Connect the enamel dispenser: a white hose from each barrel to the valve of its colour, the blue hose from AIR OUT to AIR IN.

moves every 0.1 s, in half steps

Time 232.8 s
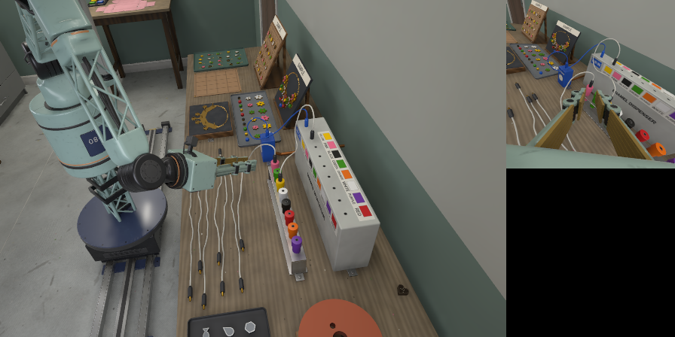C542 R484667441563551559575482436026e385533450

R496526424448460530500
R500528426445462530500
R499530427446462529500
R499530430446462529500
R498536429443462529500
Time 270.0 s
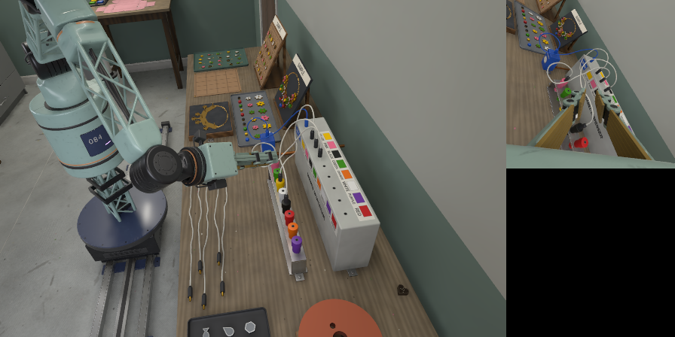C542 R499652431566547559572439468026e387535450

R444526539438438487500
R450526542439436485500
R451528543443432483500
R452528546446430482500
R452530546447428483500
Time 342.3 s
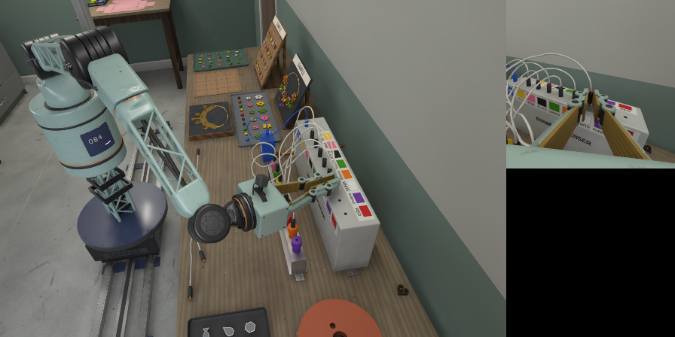C542 R541656408588512546546501411011e404577441

R502532501497500505500
R502536501496500507500
R503540502
R503542502498500508500
R503542502
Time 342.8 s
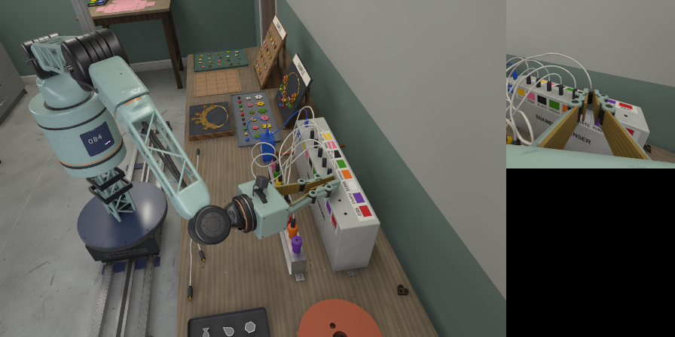C542 R541658408588512546547500412011e404578441

hold
R503534502497502510500
hold
hold
R502522501500500504500
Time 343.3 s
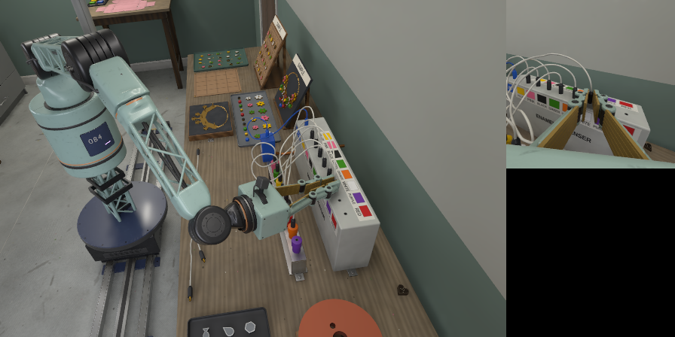C542 R541658408588513546547500412011e404578441

R502512501499500502500
R502504501500500500500
R502500501
R502498501
hold
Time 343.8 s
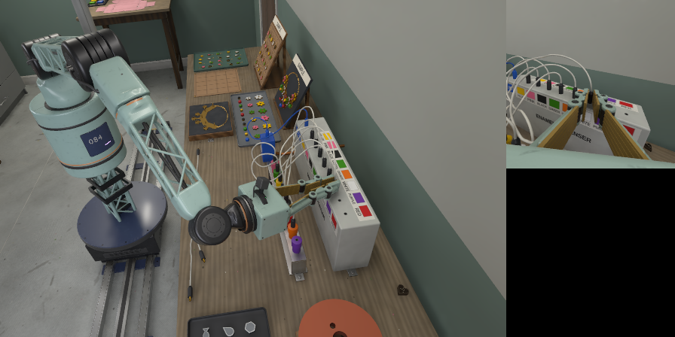C542 R541658408588512546547500412011e404578441

hold
hold
R500498500501500498500
R500498500501500498515
hold
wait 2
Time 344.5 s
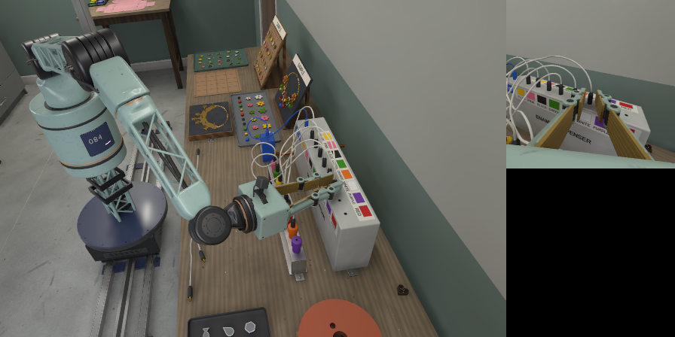C542 R542657408588512546547500412026e404578441

R488498493
R466490483
R442482468499500502500
R421478456495498501500
R410474452486494501500
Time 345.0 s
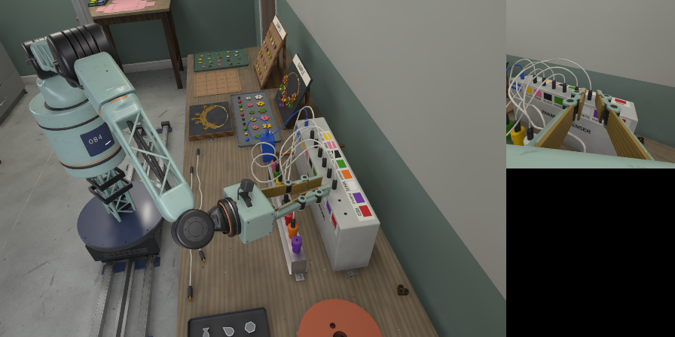C542 R531654403588512546546499411026e398572437

R403476452471488502500
R402480470455482501500
R400492497441474502500
R406502530433468500500
R418512561430460501500
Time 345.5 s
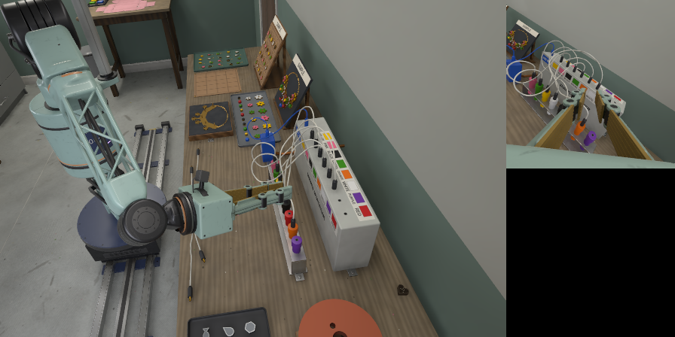C542 R506651399581531549558464427026e384554435

R432520581428454500500
R441522588429448498500
R442524591430442496500
R442524591432438497500
R442524591436434495500
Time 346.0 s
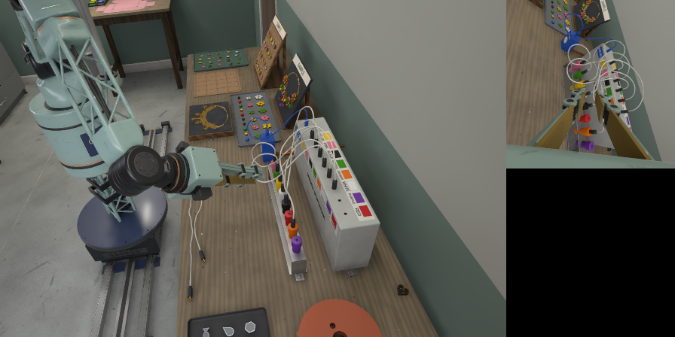C542 R489657421563559551572431490026e382531449

R444524592439430494500
R442526591441426493500
R444524592444422493500
R444524592448420490500
R444524592452418491500
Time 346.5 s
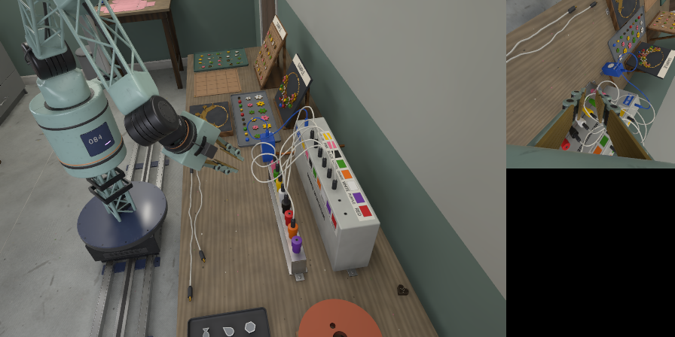C542 R474663444539579547545439565026e384514467

R445524590455416490500
R446524589458414492500
R445526590461412491500
R443526589464410490500
R443526589468408491500
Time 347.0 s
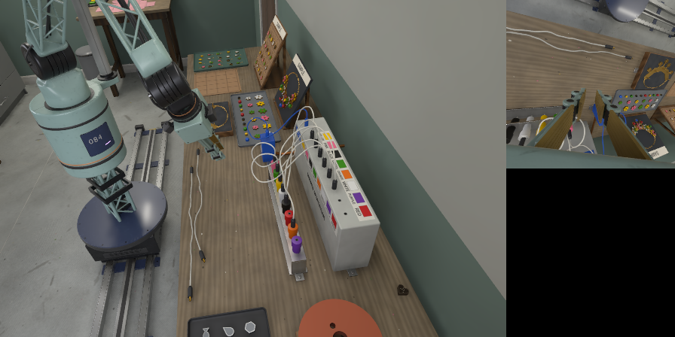C542 R460670467518592536476469592026e386502486

R446526589470408492500
R446524589473406491500
R445524590476406490500
R444526588479408492500
R444528588482408494500
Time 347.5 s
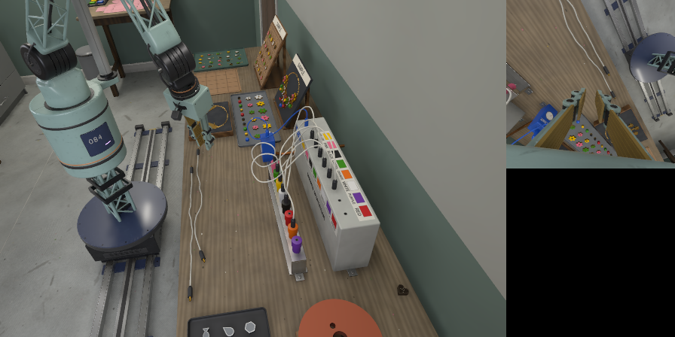C542 R445677490505598521412494547026e388494505

R445534586485416494500
R448546581489430496500
R457558570494450499500
R470564552497470501500
R482560531500486500500
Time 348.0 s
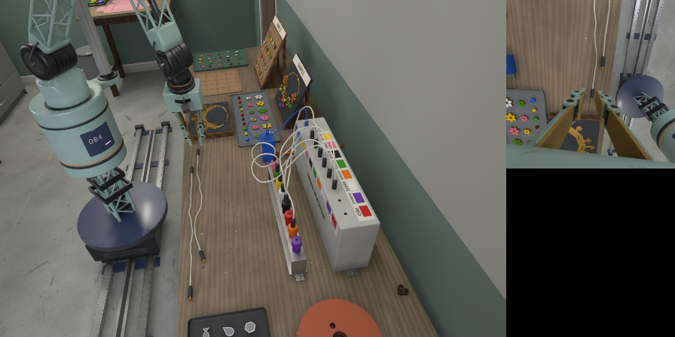C542 R433690510499599512400500493026e396495516

R490550517
R495534509
R500518504
hold
hold
